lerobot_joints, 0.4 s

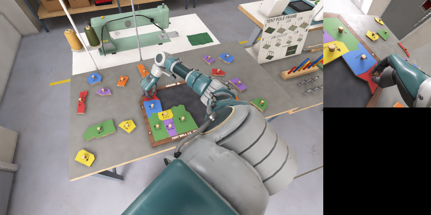R joints 22 46 -19 68 86 -81 -88, 489 -340 30, -1 0 -100, 18 98 -1, 4, tips 14 34 125, 24 53 125, 6 54 125, -10 43 56, -22 41 51. Torso joints 812. Base. Head -44 59. Camera 100 -53 697, 36 -35 -86, -70 -72 0
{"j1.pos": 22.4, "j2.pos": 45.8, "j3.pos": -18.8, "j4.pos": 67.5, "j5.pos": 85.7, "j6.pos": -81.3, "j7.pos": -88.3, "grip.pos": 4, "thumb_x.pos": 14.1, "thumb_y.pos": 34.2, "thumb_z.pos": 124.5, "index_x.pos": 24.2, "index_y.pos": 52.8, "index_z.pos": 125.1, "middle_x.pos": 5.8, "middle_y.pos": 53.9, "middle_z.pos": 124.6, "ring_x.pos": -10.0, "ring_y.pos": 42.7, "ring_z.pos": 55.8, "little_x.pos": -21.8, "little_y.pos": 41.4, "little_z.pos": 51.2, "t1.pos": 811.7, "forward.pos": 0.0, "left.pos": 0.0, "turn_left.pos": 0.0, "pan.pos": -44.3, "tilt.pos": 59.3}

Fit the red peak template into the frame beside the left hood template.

{"j1.pos": 22.3, "j2.pos": 45.7, "j3.pos": -18.8, "j4.pos": 68.0, "j5.pos": 85.6, "j6.pos": -81.1, "j7.pos": -87.9, "grip.pos": 0, "thumb_x.pos": 15.0, "thumb_y.pos": 35.2, "thumb_z.pos": 124.1, "index_x.pos": 23.6, "index_y.pos": 52.0, "index_z.pos": 124.6, "middle_x.pos": 5.8, "middle_y.pos": 53.2, "middle_z.pos": 124.3, "ring_x.pos": -10.2, "ring_y.pos": 42.1, "ring_z.pos": 56.1, "little_x.pos": -21.2, "little_y.pos": 40.6, "little_z.pos": 51.4, "t1.pos": 811.5, "forward.pos": 0.1, "left.pos": 0.0, "turn_left.pos": 0.0, "pan.pos": -44.2, "tilt.pos": 59.3}
